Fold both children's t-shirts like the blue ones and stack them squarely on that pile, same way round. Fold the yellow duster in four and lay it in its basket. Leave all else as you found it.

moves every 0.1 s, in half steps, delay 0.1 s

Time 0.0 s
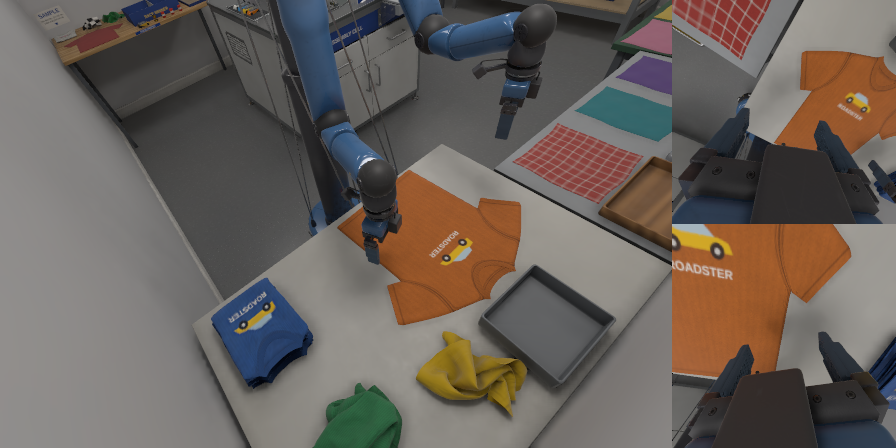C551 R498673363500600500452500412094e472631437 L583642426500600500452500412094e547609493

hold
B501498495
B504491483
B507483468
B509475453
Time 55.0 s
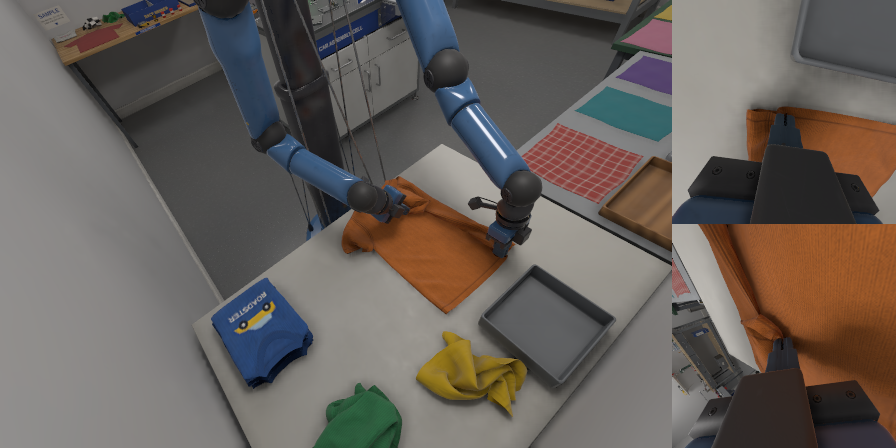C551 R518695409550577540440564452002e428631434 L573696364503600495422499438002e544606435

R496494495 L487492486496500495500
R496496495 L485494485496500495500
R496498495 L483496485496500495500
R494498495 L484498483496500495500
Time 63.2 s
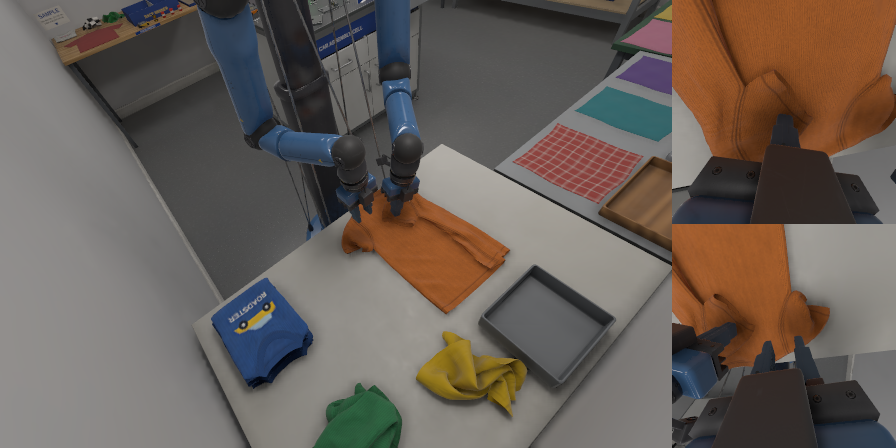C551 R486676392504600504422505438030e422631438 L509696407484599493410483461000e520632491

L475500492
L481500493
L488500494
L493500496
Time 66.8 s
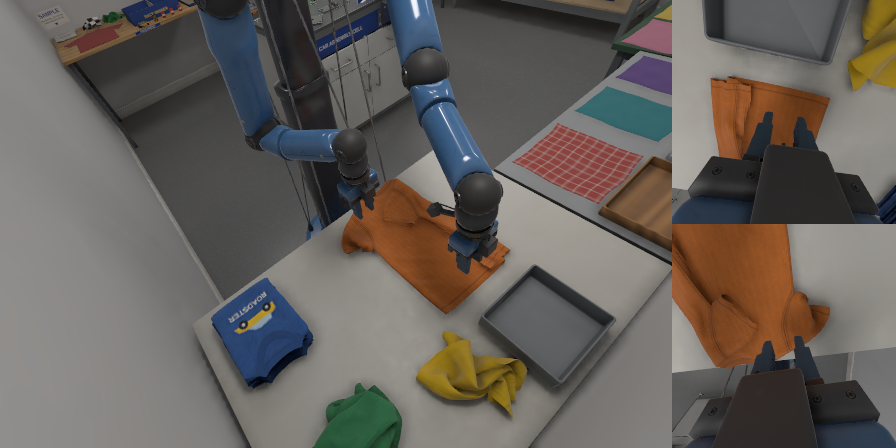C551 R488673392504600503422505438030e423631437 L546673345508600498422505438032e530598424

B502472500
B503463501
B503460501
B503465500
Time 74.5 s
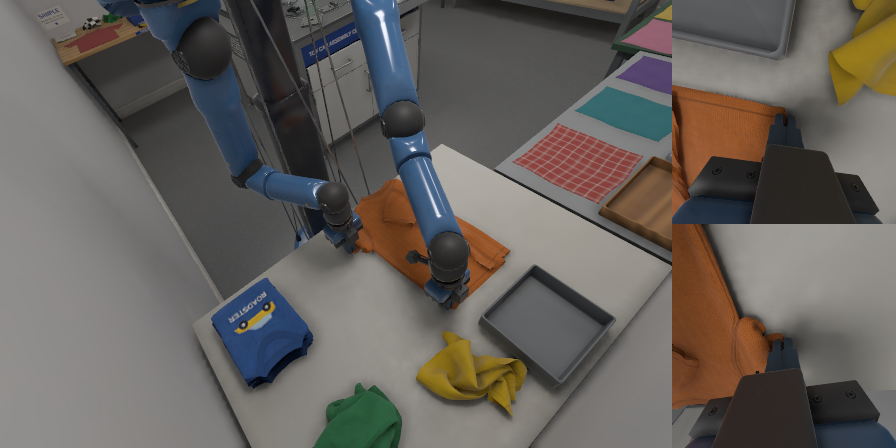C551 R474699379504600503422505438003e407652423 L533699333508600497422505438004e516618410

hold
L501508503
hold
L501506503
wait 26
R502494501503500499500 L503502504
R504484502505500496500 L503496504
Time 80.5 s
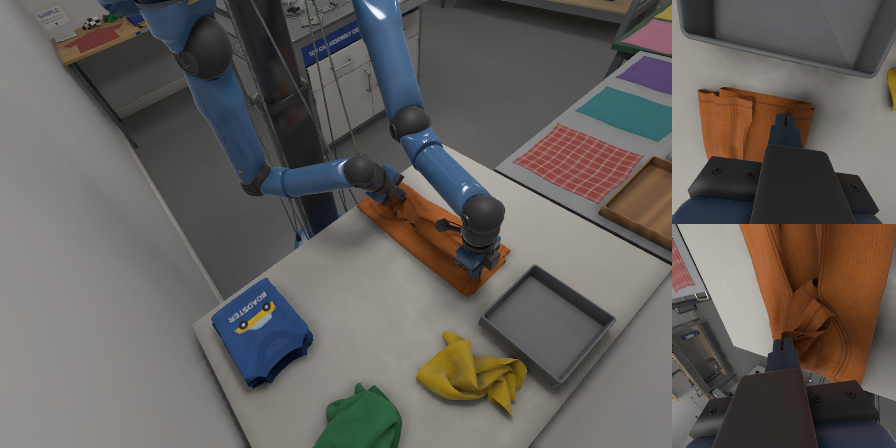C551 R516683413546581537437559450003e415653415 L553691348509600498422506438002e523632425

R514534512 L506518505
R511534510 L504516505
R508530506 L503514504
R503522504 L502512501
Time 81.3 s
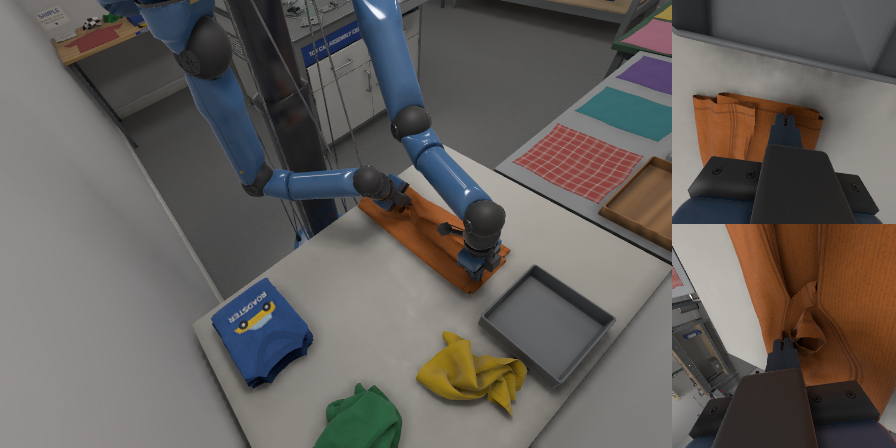C551 R520694417547580537437560450003e415653415 L554697349509600498422506438002e523632426

R504498502 L503500504
R504498505500500500507 L507498508500500500510
R508498506 L514496512500500500507
R510496507500500500524 L518496514500500500524
R512492511 L519498516
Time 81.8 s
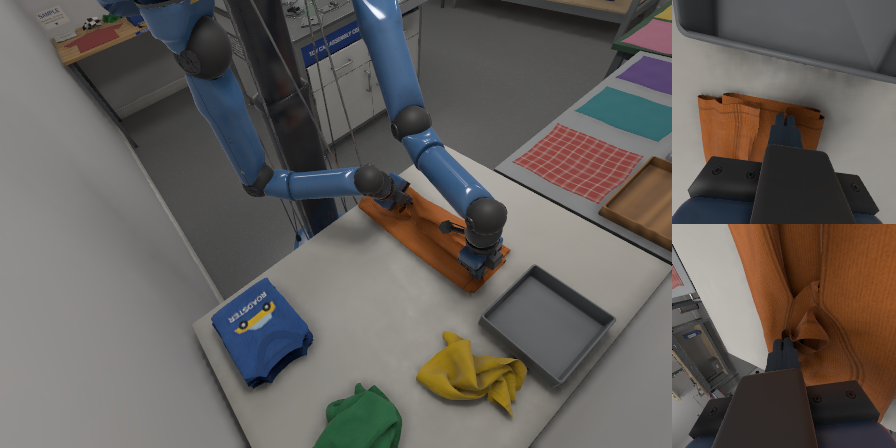C551 R521694418547580537437560450003e416653415 L556696351509600498422506438004e524633427

R514490512500500500527 L519498519500500500517
R512494511 L519496516
R509498509498500504500 L517498515
R505496503495500506500 L513496514497500501500
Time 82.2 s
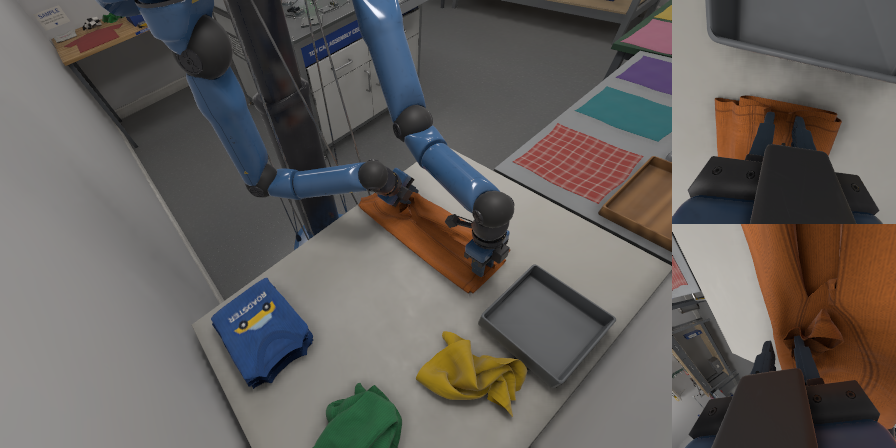C551 R524693420547580537437560450030e419653414 L560696354509600498422505438029e525635430

R501494498494502508500 L510494512
R499492497494502508500 L507492513
R497490496494500508500 L506490514499502502500
R495486493491500509500 L505486516
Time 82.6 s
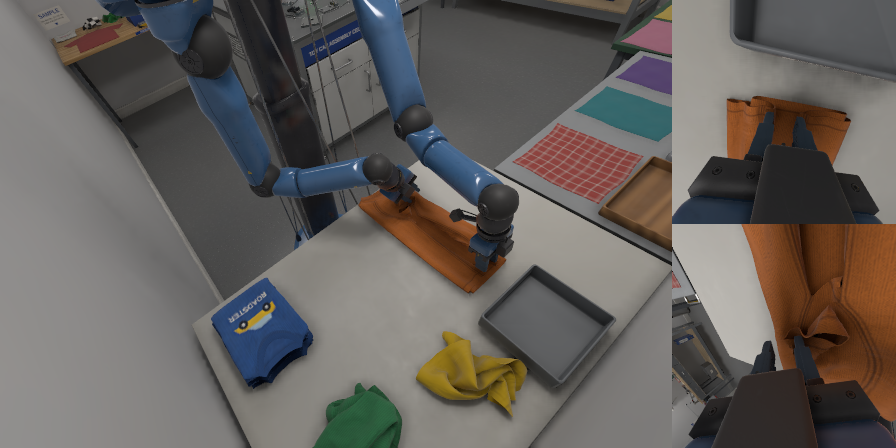C551 R525691420542584533433554448030e422653414 L563695357508600497422504438029e526636432

R494484490493500510500 L502484517497500501500
R490482488494498508500 L501480516497500501500
R488480485494500508500 L499478515497500501500
R483476480493500510500 L495478518499500502500
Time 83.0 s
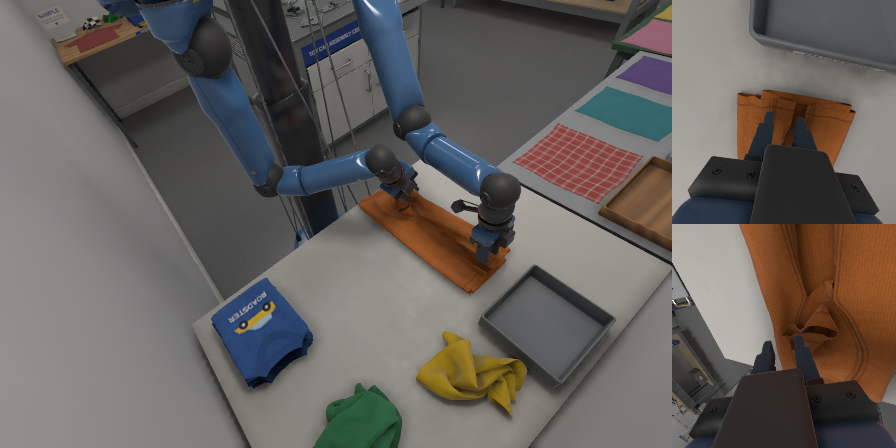C551 R523688418536589529430546445030e424653413 L564691361507600495421502438029e526638436

R481474476493500510500 L493476517499500502500
R477474475494500508500 L494474515499500502500
R475476474494500508500 L493474514499500502500
R477482475495500506500 L492478511
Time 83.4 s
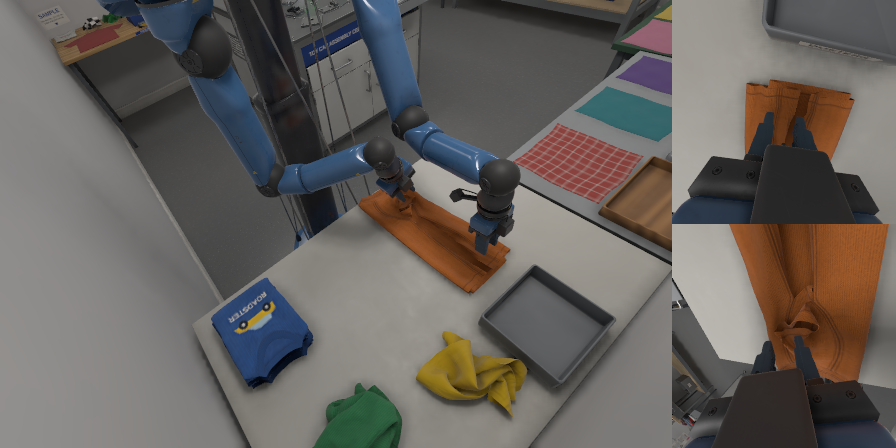C551 R519683413530592524427539443030e426653413 L563686364506600494421501438029e525640439

R482486482495500504500 L494484508
R489492490 L495492504
hold
hold
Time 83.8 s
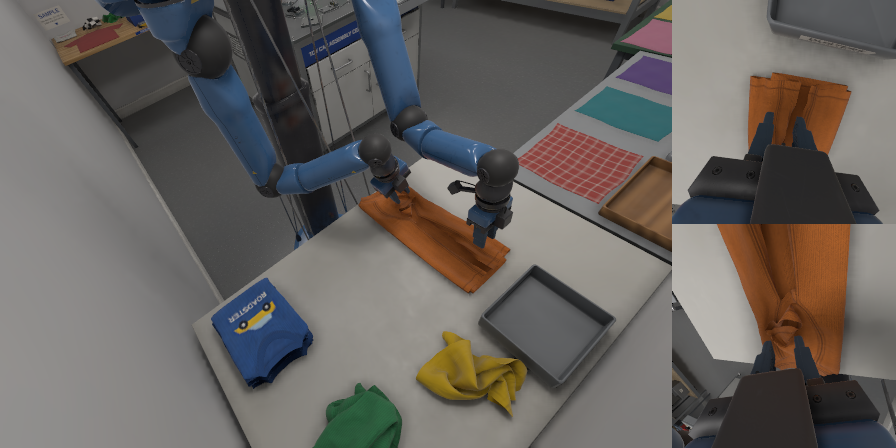C551 R515679409527594521426535442030e426653413 L561682366505600493421500438029e524641440

hold
R496502500499502502497 L502498513500504500500
R488502496499506502493 L502498526500508500500
R483504493497508501500 L502500539500512500500
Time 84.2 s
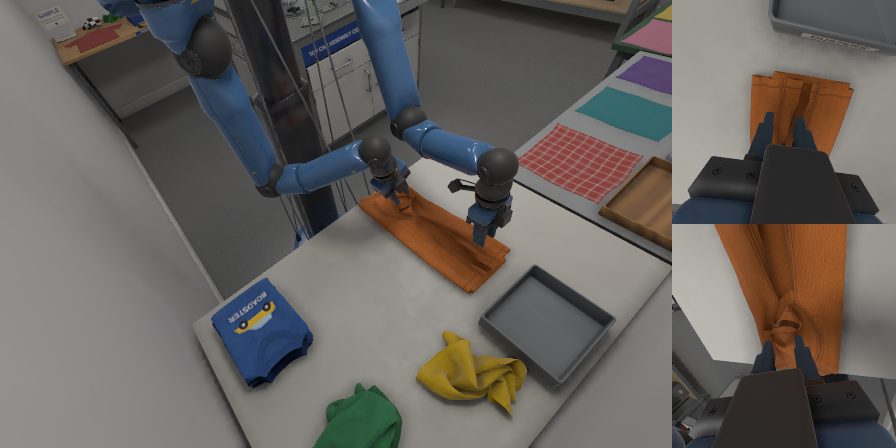C551 R514680409527594521425534443030e426653413 L562682368505600493420500440029e524642441

R481506493496510503488 L503500551502516501503
R480508492495510504500 L503500558502518501500
R480510492495512504494 L502500562503520499500
R480512492496512503500 L499500563503522499500
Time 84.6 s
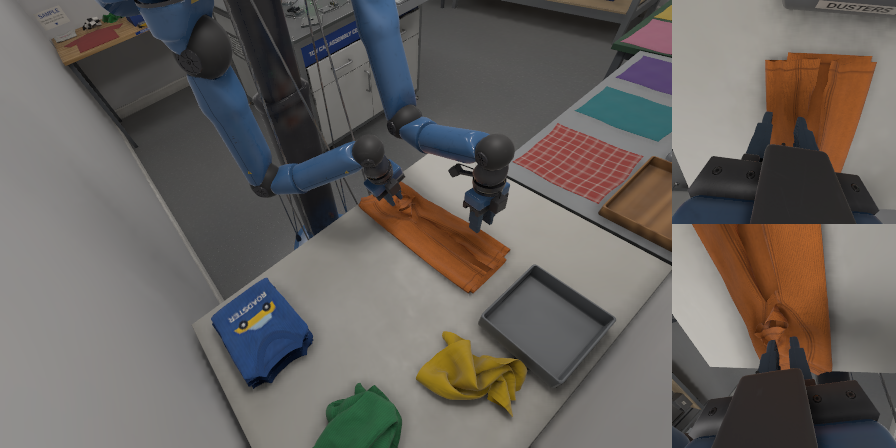C551 R510681407526595516420531448013e422653413 L563682380504600493413500450032e522645449

R481512493498512504496 L497500562502520501500
R483514493497512505500 L495500561502520501500
R487514495495512504494 L494500560504520500500
R488516496496512503500 L492500559504520500500
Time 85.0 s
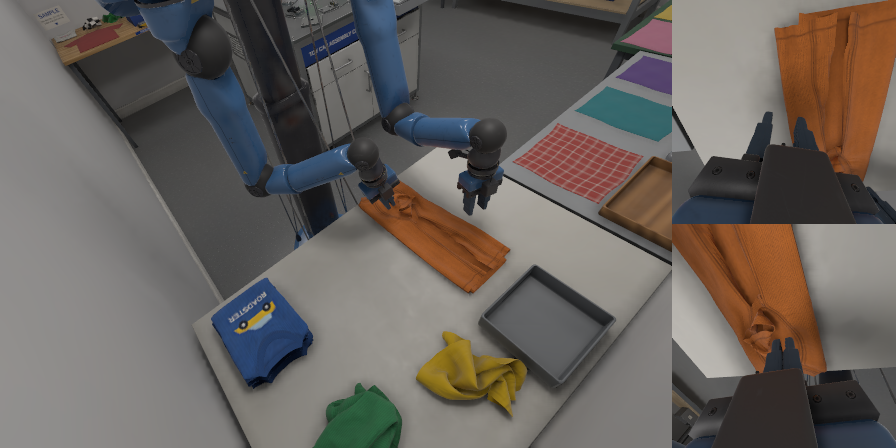C551 R506684406524596512415527455000e418653414 L562682393503600494406501465032e519649459

R489516494496514503500 L490500558503520499503
R493516496498514504500 L486500558503524499500
R494518499500514504500 L486502558503526499504
R494520499500514504500 L484506557501526498500
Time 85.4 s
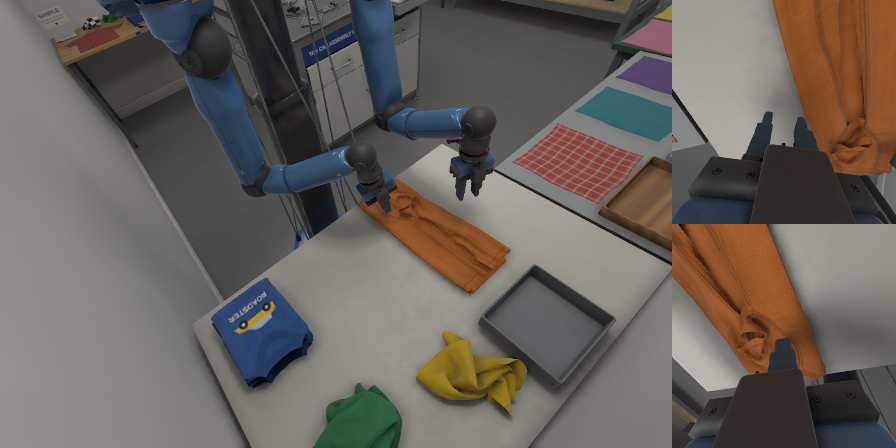C551 R504688405523597508410524464000e415653415 L560682407503600496402502482032e514652468

R494520499501514503500 L482506556501528498505
R496520500501512503500 L481506553503526499500
R498520499499510502500 L481508549502524501500
R500516500499510502500 L484508539500520500500
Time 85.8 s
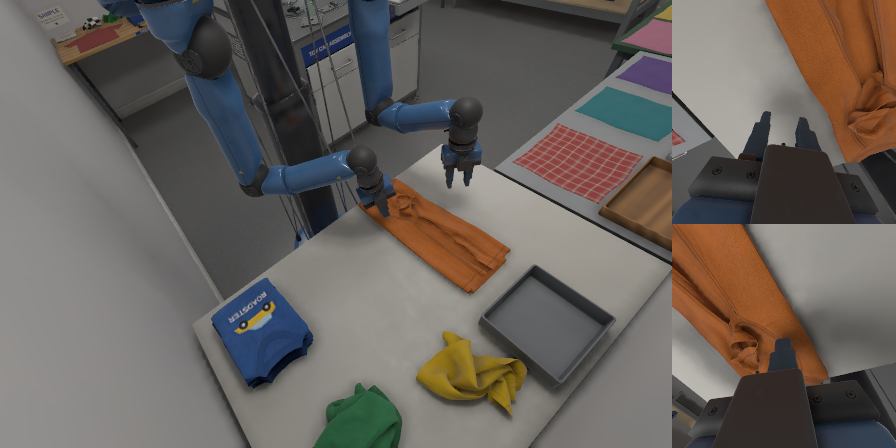C551 R503693405521598506406522473000e414653415 L556683419503600496400503503037e507653478

R500512500501508503500 L488506528501514498500
R500506500 L493502514
L498500504
hold
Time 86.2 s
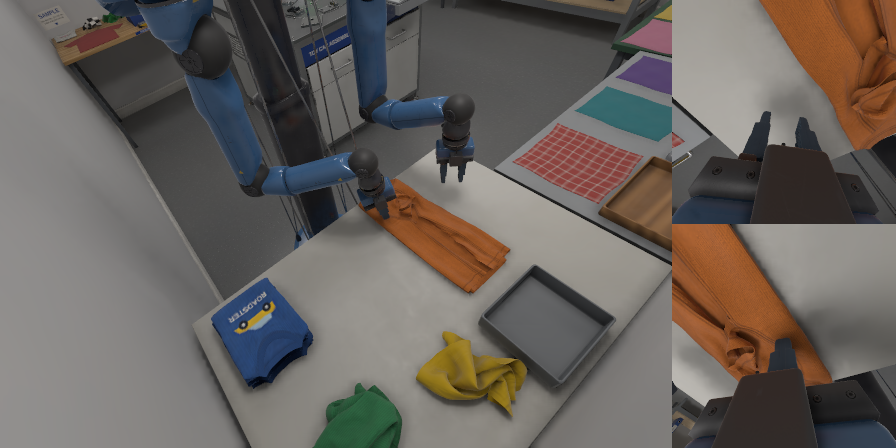C551 R503695405520598505405520478000e414653415 L554685424503600496401503511037e502653483

hold
R503500499 L497500505500504500500
R506500501 L494502512500510500500
R510500503 L490502520500512500500
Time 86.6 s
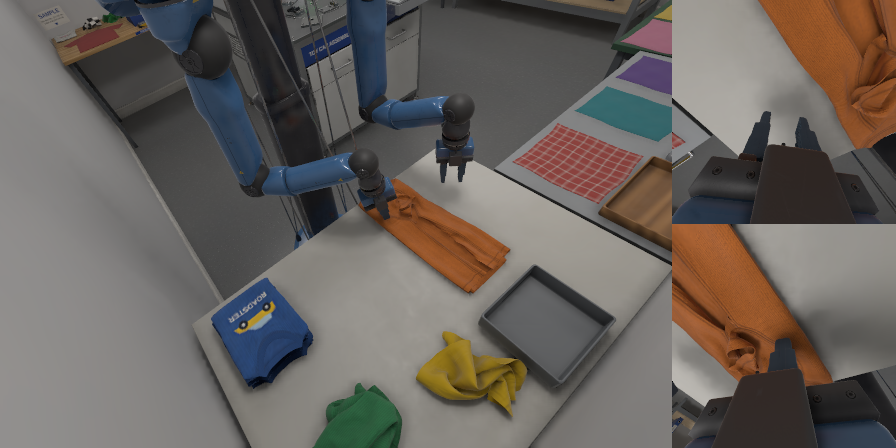C551 R503695404520598505405520478000e414653415 L554685425503600496401503514037e502653483

R514500503 L487504525500514500500
R518500505 L486504527501518498500
R520498506 L485504528501520498500
R521498504 L483504527503520499500
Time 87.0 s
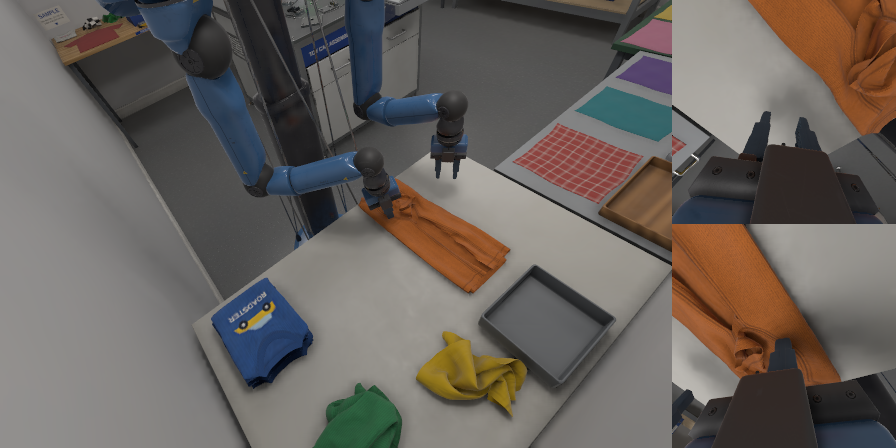C551 R507695405520598505405520478000e417653414 L551685430503600496404504526037e498652488

R521500504 L482504527503520499500
R522500505 L483504525500520500500
R522498505 L483502525500520500500
R522498505 L480502526501520498500
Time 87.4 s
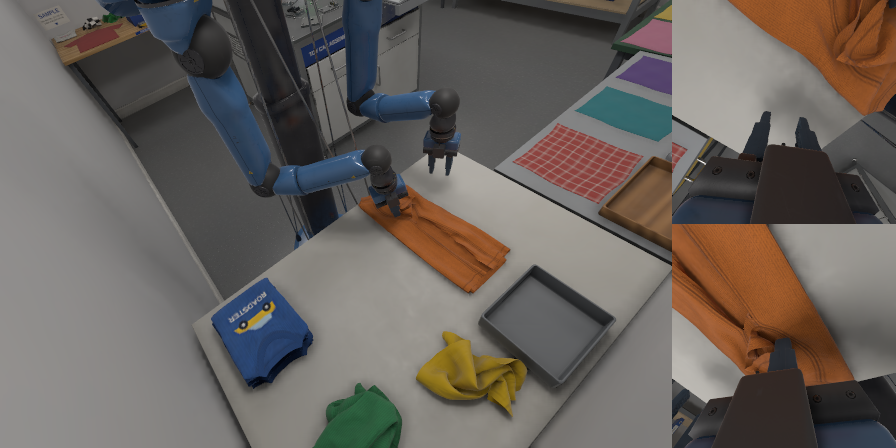C551 R512695406520598505405520478000e422653414 L547686436503600496409504541037e493651493

R524500506 L481504524501520498500
R524500506 L482504522501518498500
R526498507 L482504522500518500500
R528500508 L479502523502518501500
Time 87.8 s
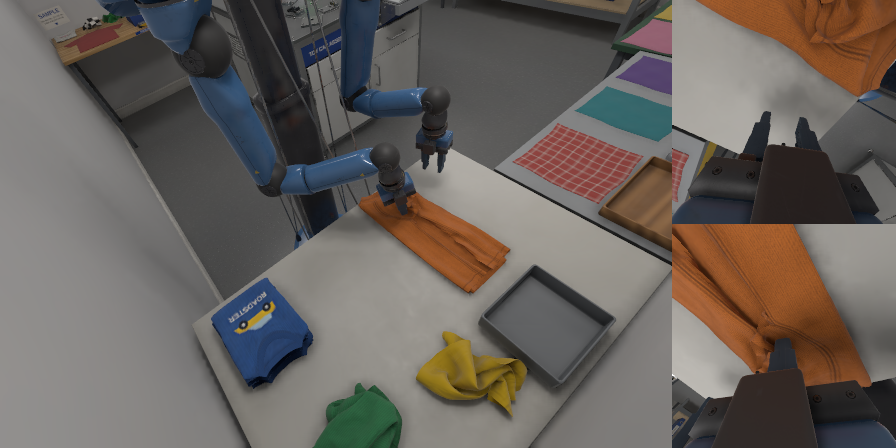C551 R517695407520598505405520478000e427653413 L543687442503600496416505554037e487650498

R530500507 L478502520503516499500
R530500507 L479504518501516498500
R530500507 L477502518500516500500
R530500507 L477502518500516500500
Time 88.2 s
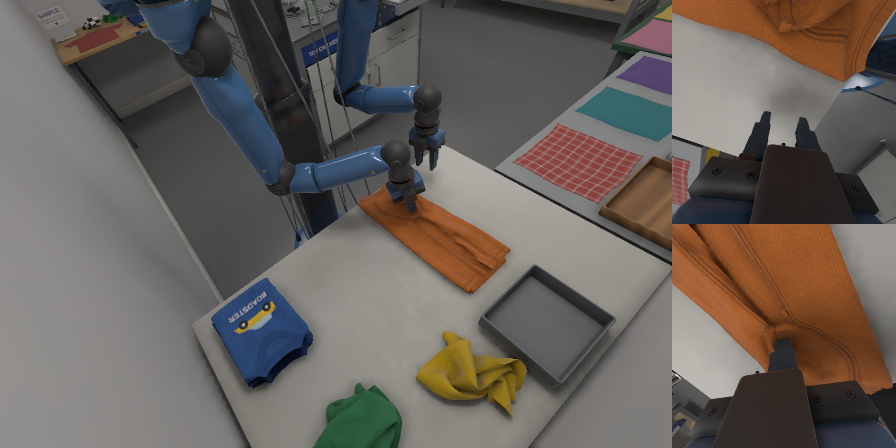C551 R524695409520598505405520478000e433652413 L539688446503600496424505565037e482647503

R528500508 L479502514500516500500
R522500505 L484500510500512500500
R516500504 L489500508500508500500
L494502503
